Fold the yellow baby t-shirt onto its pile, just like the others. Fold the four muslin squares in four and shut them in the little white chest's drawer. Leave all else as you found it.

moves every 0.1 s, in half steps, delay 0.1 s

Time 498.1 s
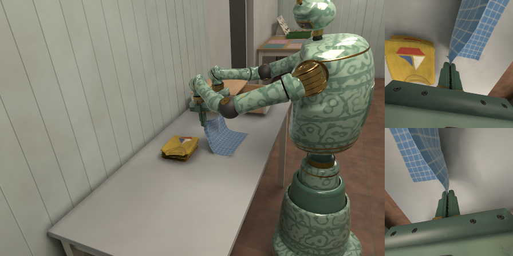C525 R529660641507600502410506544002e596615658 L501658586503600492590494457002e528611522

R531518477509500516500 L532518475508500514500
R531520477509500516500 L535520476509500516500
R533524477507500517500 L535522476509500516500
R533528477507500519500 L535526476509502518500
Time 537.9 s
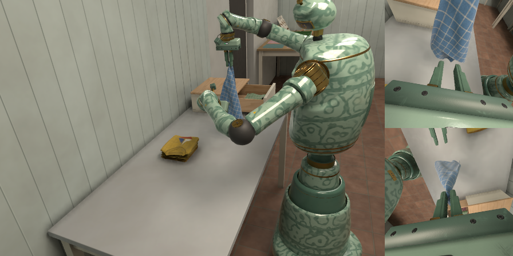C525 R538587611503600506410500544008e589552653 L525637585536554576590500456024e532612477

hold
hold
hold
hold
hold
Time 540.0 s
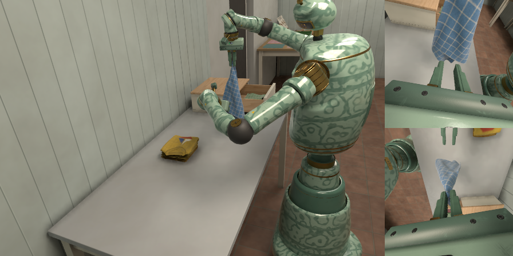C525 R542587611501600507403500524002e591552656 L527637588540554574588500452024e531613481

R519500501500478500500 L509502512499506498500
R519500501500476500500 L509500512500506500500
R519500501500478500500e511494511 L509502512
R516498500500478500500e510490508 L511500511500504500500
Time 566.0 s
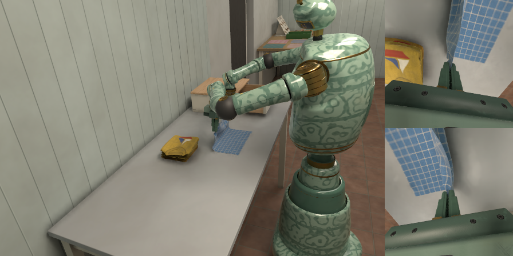C525 R539666635490599505411489544002e604602673 L514666584488599501590512457002e524605510

R537524484506500515500 L539524483506500515500
R535528484506500515500 L539526483506500515500
R535528484506500513500 L536526486508500514500
R533528485506500513500 L534528487508500512500
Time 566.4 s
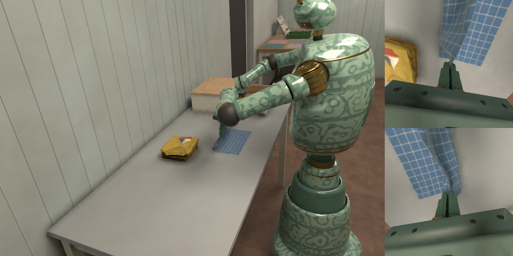C525 R546672632479597510413477543002e610606676 L522671580476597506588524458002e525610505

R531528485506500513500 L534528487505500511500
R530528488505500511500 L530528488505500509500
R528526488504500507500 L527528486505500509500
R524524489504500505500 L525528487504500507500
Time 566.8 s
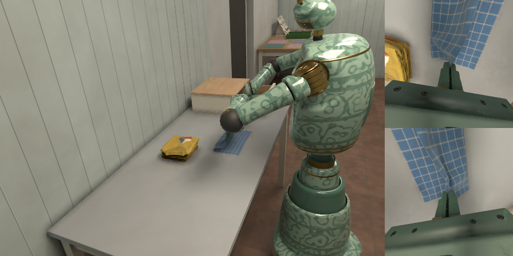C525 R553678629471595514415468542002e614611676 L528677577469594510585532459002e528615502

R522524490504500505500 L524526489502500506500
R520522490502500506500 L521524492501500504500
R516518491501500504500 L517518493503500503500
R509510495 L511510495
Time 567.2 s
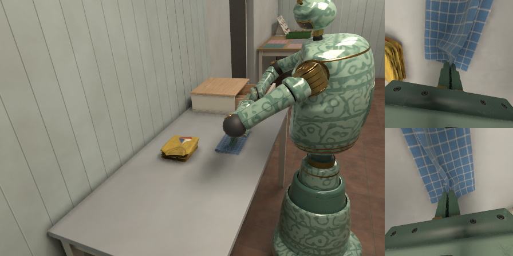C525 R557683626467593516416463541002e616615675 L533683575465593512584537460002e530619501

R503504497501500502500 L505504496501500502500
hold
hold
L500498500
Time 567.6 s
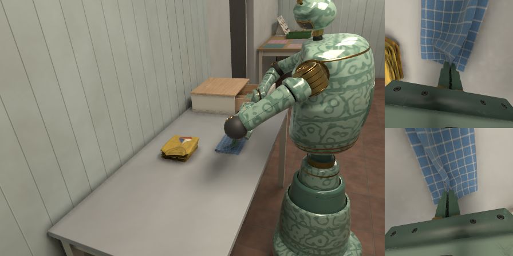C525 R558684626466593516417463541002e616615675 L534684575464593512584538460002e530619501

R502498499
R504500499499498504500e505496505 L502500499499498502500
R508502498496496509500 L505504496496496507500
R510504499493496514500 L507506494492496510500
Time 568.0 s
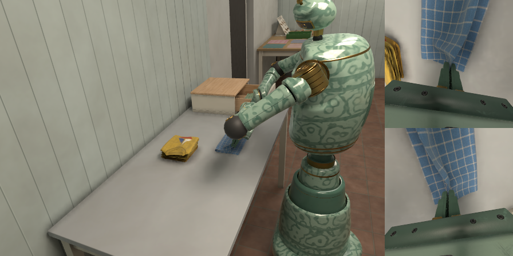C525 R558684626463592515417460540002e618615676 L534684574462592510583539460002e531620502

R512504497492494515500 L509508494491494511500
R511504495492492517500 L509508495491494511500
R511506495493492519500 L509510494491494513500
R512508497494494516500 L507510494492494510500
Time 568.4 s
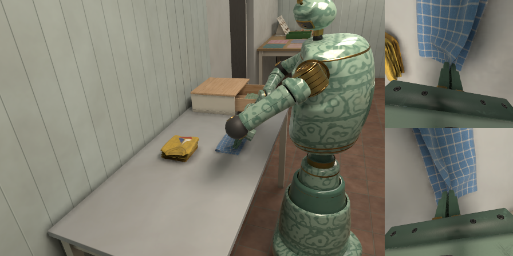C525 R560685625452587508421453538002e626617679 L536686573454589503581543461002e532623507

R512508497494494516500 L509510495492494508500
R509508495493494514500 L507510496491496506500
R507508496495494512500 L508508498493498506500
R505504496498496507500 L504504499497498503500
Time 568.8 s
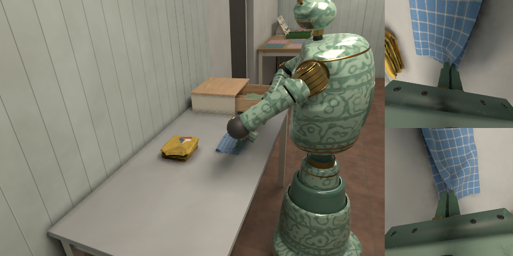C525 R562687624443582502424447537002e632618680 L537688572449586496580545461002e534625511

hold
hold
hold
R500500500
R498500501501502496500 L502500499499500498500
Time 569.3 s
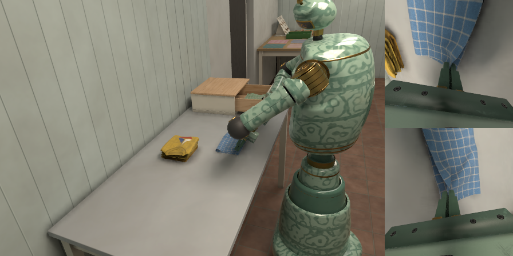C525 R563687624442582502424446537002e633618680 L538688572449586496580545461002e534625511

R496500501503504489500 L502500499496500495500
R495502504504506482500 L500500500495500491500
R495502504503506481500 L500500500495500489500
R494502502503506481505 L501500498497502488506
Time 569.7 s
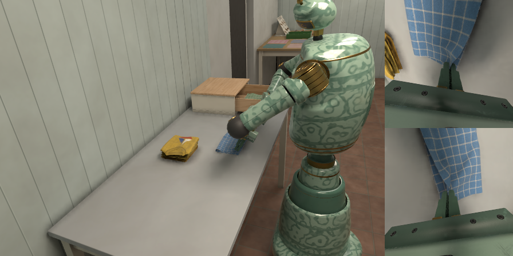C525 R562688625453588505420455539002e627618679 L538688572455589493583538460002e534625512

R494500502503506481500 L502500499499502488500
R496500501501504479507 L500500500501502487510
R499502502500504477500 L500498500502502485500
R501502502500504477508 L501500498502502483508
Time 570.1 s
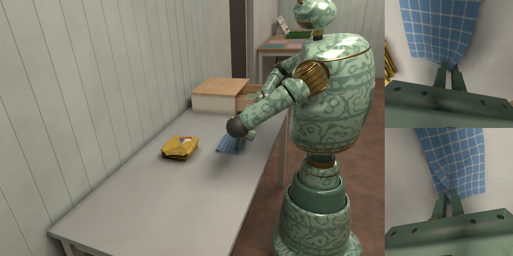C525 R561688625468594507415468542020e621616677 L538688572465593494586530459020e533623510

R501502498500502477500 L503500497501504481500
R503500497499502480500 L501500498500502485500
L499500498
L502500499499500498500
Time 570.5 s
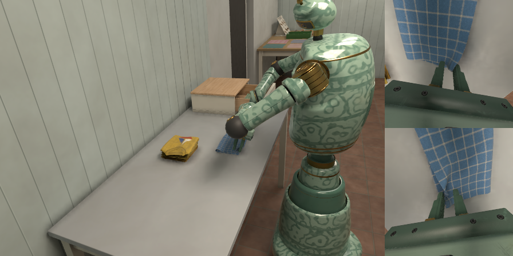C525 R561688625478597507412477543020e616614676 L538689572472596494588523458020e532622507

hold
hold
R500500500
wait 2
R510502499500500492500 L505500495502502491500
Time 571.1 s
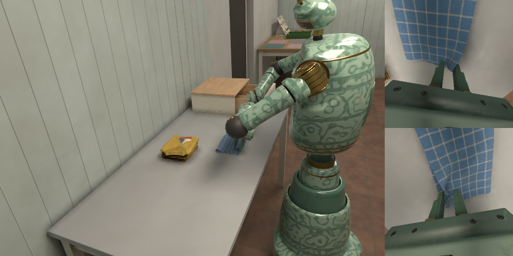C525 R561689625478597507413477543020e616614676 L538689572473596494588522458020e532622507

R518504497498500484500 L511502489504504482500
R522504496498500486500 L516504483506502484500
R526502495502500491500 L518504483508502490500
R529502494 L521502484506502492500
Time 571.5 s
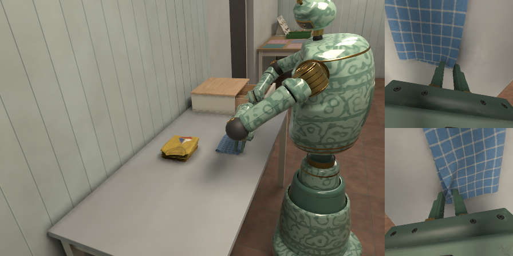C525 R565689624487599506411485543020e615614675 L541690569483598498589515457020e532623501

R529500494 L521500484507500494500
R529500494 L520498482
R529496492 L521496484502500499500
R525488491 L520488488
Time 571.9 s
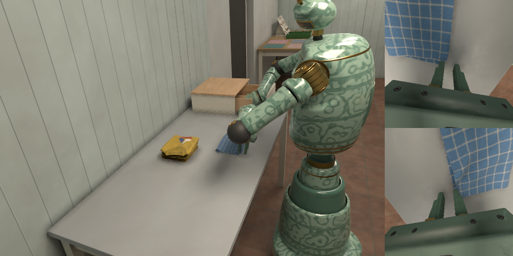C525 R572689623487599506411486543020e618614677 L546689565485599501589514457020e533623497

R521478492499500498503 L516478491500500500503
R517466493499500498503e496478509 L511466495
R511458495500500500500e492474510 L508458498
R505456496 L504454499
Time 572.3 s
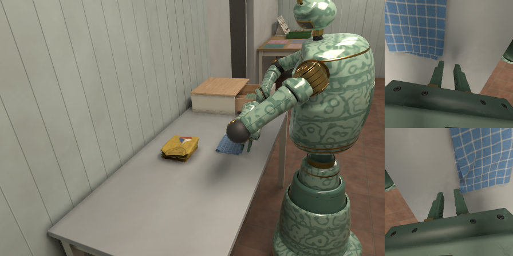C525 R575682621487599506411486543023e617610678 L548682565485599502589514457023e531620496

R501460498 L502458499
R499472498 L500474500
hold
hold
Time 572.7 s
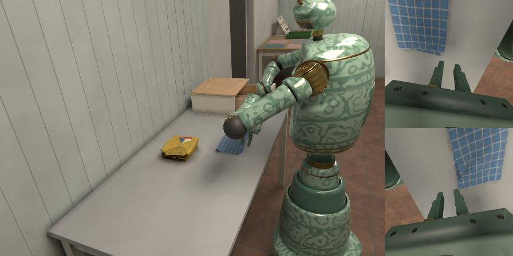C525 R575677621487599506411486543023e616607679 L548677565485599501589514457023e529617497

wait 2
L502498499
B500502493
B501505481
L500500500 B501509468
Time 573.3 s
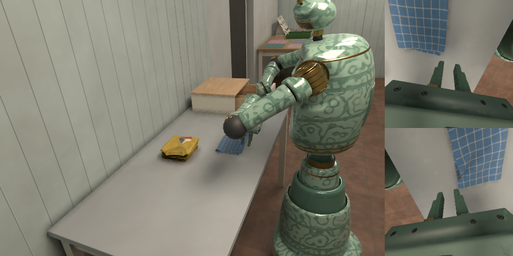C525 R576677622488599507412486545023e619607679 L548677566485599502588514455023e527617499

B502512455
B502515444
B503517435
B503519428
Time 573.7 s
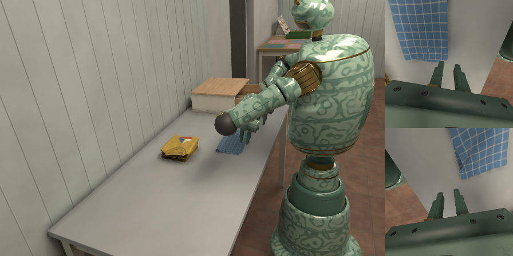C525 R584677626489599508420486558023e635607676 L547677575486599504580514442023e517617512

B503520424
B503520423
B504520423
B504519427
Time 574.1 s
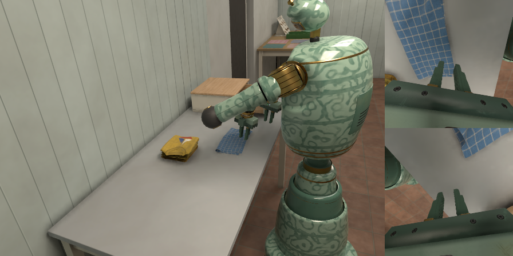C525 R596677629491599511435486575023e657607666 L549677588487599507565514425023e506617533

B503518433
B502515442
B501513453
B501509465
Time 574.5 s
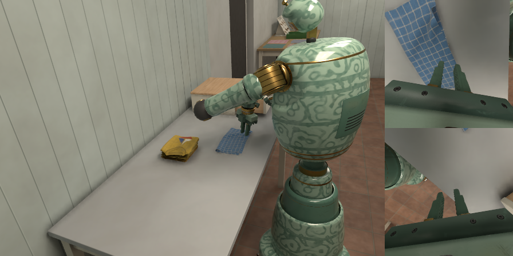C525 R605677630493599512448486584023e673607656 L552677597488599509552514416023e500617551

B501506478
hold
hold
hold
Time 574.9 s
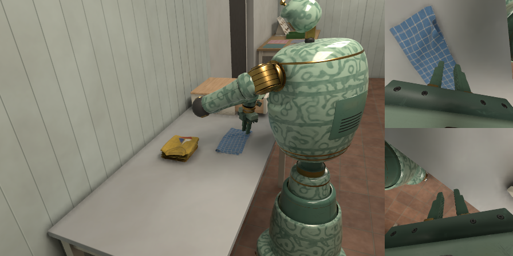C525 R608677630493599512452486587023e676607653 L554677600489599510548514413023e499617555

hold
hold
R485498500498508501500 L497498511499508498503
R471498500496516501503 L492496525496518495500
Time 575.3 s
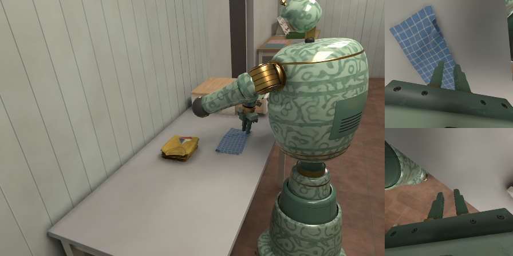C525 R606677630493599512456487589023e675607653 L553677601490599510544513411026e499617555

R460498498494522502500 L489494536494524493500
R458498497494526502500 L488494539494526493500
R454496498494528502500 L489494542496528493500
R450496499492530502500 L487496545495530491503
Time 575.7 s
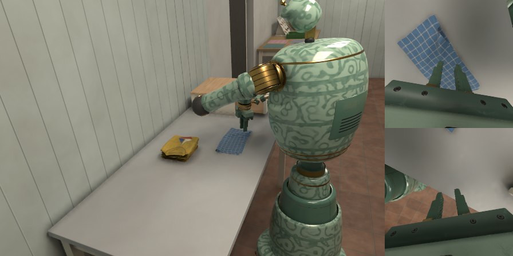C525 R598677630494599509471490595026e666608654 L551676608496600507529508405026e499616557

R446498498492532502500 L484496548493534489500
R442498499492534502504 L484496550493534489500
R440498500492534502500 L483498550494536491500
R441498497492534502500 L483500550494536491503
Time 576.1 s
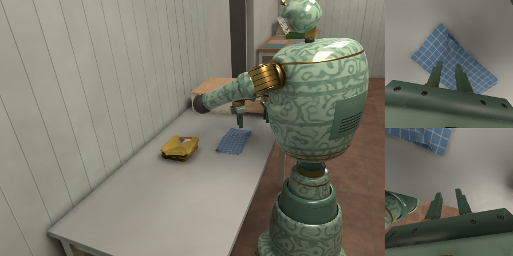C525 R586677630495600505495495600030e656609653 L548676619505600501505501400029e502615561

R441500497492534502500 L483502550494536491500
R441504497492534502503 L484504550495534491500
R443512497492532502500 L484510548495534491500
R446516498492530502500 L484516548495532491500
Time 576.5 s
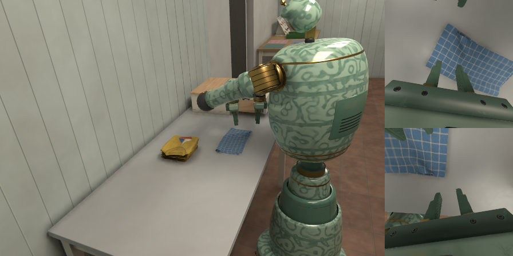C525 R574678630495600500519501598033e645610650 L544677629511599494480496402032e507615568

R450518499494528502500 L485522543494530491500
R454520500495526504500 L488524539496528493503
R460520498495524504500 L489524534496526495500
R466518499497520503503 L489520530497520497500
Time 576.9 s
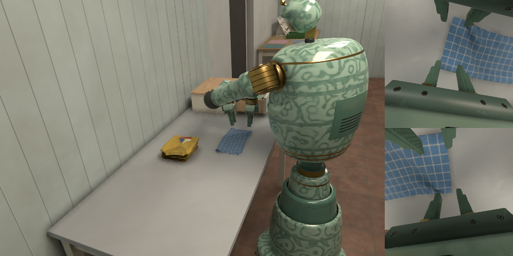C525 R564682630493600497538506592033e637613646 L542682638516598486460494409035e516616576

R479510499498512501500 L493512519499512498500
hold
R499498498
hold
